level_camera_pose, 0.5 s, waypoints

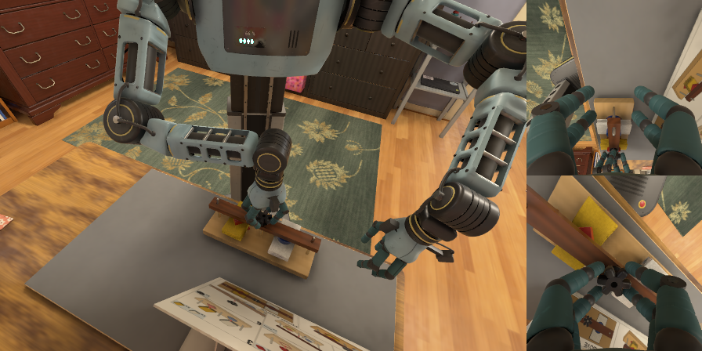R 43 526 357, 0 100 0, 94 0 33, 24, tips 19 -19 130, 19 21 131, -19 19 130, -19 -23 131. L 285 504 252, -23 97 10, -40 0 -92, 49, tips 19 32 131, 19 -32 131, -19 -32 131, -19 32 131. Base. Camera 651, 6 72 69, 100 -8 0
R511631339500600500594500533024t500500500i500500500m500500500r500500500 L571626313477597510460500408049t500500500i500500500m500500500r500500500 B500500500

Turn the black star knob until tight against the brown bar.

R511631339500600500571500570044t500490501i500510500m500511501r500492500 Lt500501500r500501500
